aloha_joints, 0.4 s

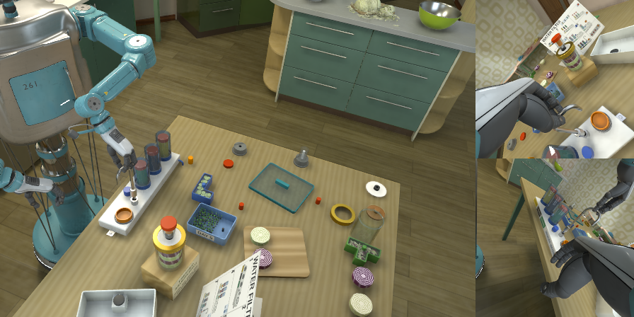R joints 82 61 -110 112 83 -29 -15, 400 -199 129, 0 0 -100, 45 89 0, 45, tips 15 17 124, 21 76 125, 4 77 125. L joints 93 9 -100 86 54 -85 100, 534 17 246, 0 0 -100, -95 -32 0, 5, tips 15 -33 124, 22 -54 125, 3 -53 125. Torso joints 439. Base. Camera 1326 -428 1146, -44 58 -69, 74 67 9
[1.626, 0.155, -1.743, 1.496, 0.950, -1.489, 1.745, 0.05, 0.015, -0.033, 0.124, 0.022, -0.054, 0.125, 0.003, -0.053, 0.125, 1.428, 1.057, -1.918, 1.947, 1.449, -0.500, -0.254, 0.46, 0.015, 0.017, 0.124, 0.021, 0.076, 0.125, 0.004, 0.077, 0.125, 0.439, 0.000, 0.000, 0.000]

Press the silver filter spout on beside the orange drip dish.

[1.601, 0.130, -1.751, 1.446, 0.933, -1.466, 1.737, 0.00, 0.016, -0.048, 0.119, 0.021, -0.046, 0.122, 0.005, -0.046, 0.121, 1.428, 1.057, -1.918, 1.946, 1.449, -0.500, -0.254, 0.47, 0.015, 0.017, 0.124, 0.022, 0.076, 0.125, 0.004, 0.077, 0.125, 0.439, 0.000, 0.000, 0.000]
